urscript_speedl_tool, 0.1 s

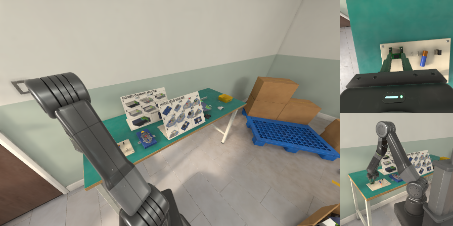R -446 650 498, -18 94 28, 83 0 56, 27. Base. Head -20 34. Camera 687, 0 57 82, 100 0 0

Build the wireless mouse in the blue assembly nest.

speedl(in_tool([-0.002, 0.000, 0.011, 0.00, 0.00, 0.00]), a=5)
rq_move(191)
set_base([0.000, 0.000, 0.00])
set_head([0.00, 0.00])
